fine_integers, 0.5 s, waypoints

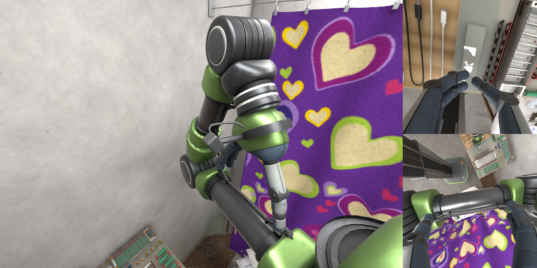R 274 -207 1621, 0 0 -100, 100 0 0, 126, tips 0 -75 146, 12 74 147, -12 74 147. L 366 129 935, 4 -9 -100, 44 -89 10, 4, tips 0 12 146, 12 -10 146, -12 -10 146. Base. Head -26 31. Camera 120 -40 1861, 77 -37 -52, -43 -90 0
27410,-20698,162141,-22193,-22191,38,12610,0,-7484,14559,1151,7362,14675,-1151,7362,14675,36613,12901,93504,29672,6875,272,433,0,1158,14550,1152,-985,14623,-1151,-985,14623,0,0,0,-4478,5371

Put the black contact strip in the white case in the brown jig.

27151,-20732,162195,-22205,-22205,36,12610,0,-7483,14560,1151,7361,14675,-1151,7361,14675,36453,12881,93569,29660,6872,299,474,0,1132,14572,1152,-995,14631,-1151,-994,14631,4399,-933,-756,-4479,5372
